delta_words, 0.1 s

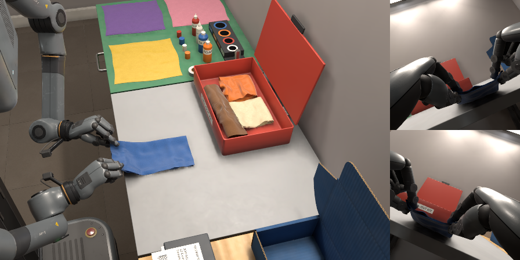R -209 927 742, 66 52 54, 55 -83 14, 0, tips 15 37 125, 24 51 125, 6 44 68, -13 42 60. L -238 928 842, 83 52 -18, -55 82 -13, 0, tips 14 -40 124, 24 -52 125, 6 -45 64, -14 -43 56. Base. Camera 971, 0 72 69, 100 -1 0

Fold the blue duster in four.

R right 1 up 7 tipleft 1t503510497i500492497m500500500r500500499 L right 2 up 6 tipleft 1 open 1t503487496i499514494m500500500r500500500 B500500500
